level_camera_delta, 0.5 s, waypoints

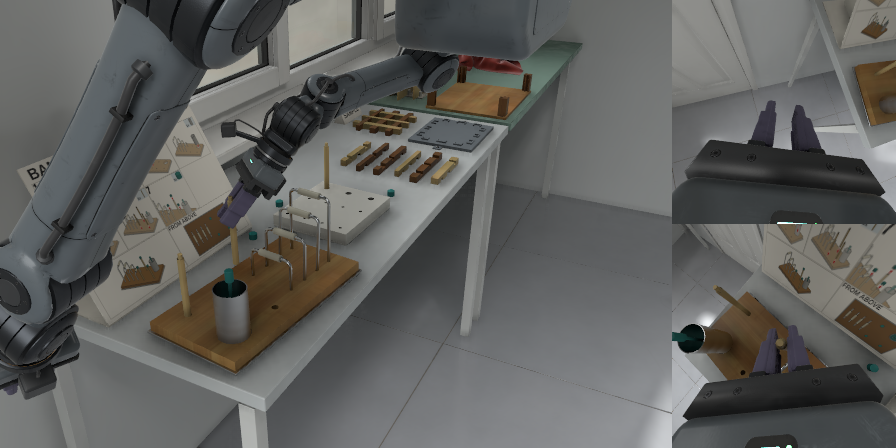R -194 531 1042, -59 78 -21, -33 0 94, 15. L -362 506 591, -39 77 51, 80 0 61, 25. Base. Camera 1483, 0 46 89, 100 0 0

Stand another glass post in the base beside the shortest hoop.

R489521458500496500485 L500500500500500500501
